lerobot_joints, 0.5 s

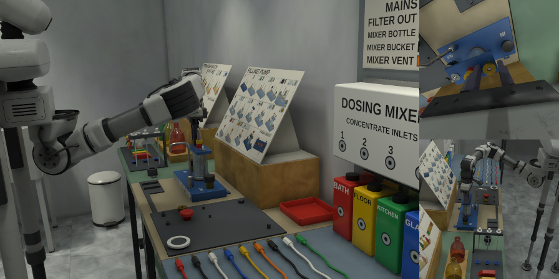R joints 25 110 -84 98 -69 93 83, 688 224 159, 0 0 -100, 15 99 0, 36. Torso joints 550. Base. Camera 315 -1135 485, 29 93 -23, 95 -31 -5
{"j1.pos": 25.4, "j2.pos": 110.2, "j3.pos": -84.0, "j4.pos": 98.3, "j5.pos": -69.3, "j6.pos": 92.6, "j7.pos": 83.2, "grip.pos": 33, "t1.pos": 550.0, "forward.pos": 0.0, "left.pos": 0.0, "turn_left.pos": 0.0}

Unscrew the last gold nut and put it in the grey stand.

{"j1.pos": 25.3, "j2.pos": 110.6, "j3.pos": -84.6, "j4.pos": 98.3, "j5.pos": -69.0, "j6.pos": 92.2, "j7.pos": 151.0, "grip.pos": 33, "t1.pos": 551.8, "forward.pos": 0.0, "left.pos": 0.0, "turn_left.pos": 0.0}
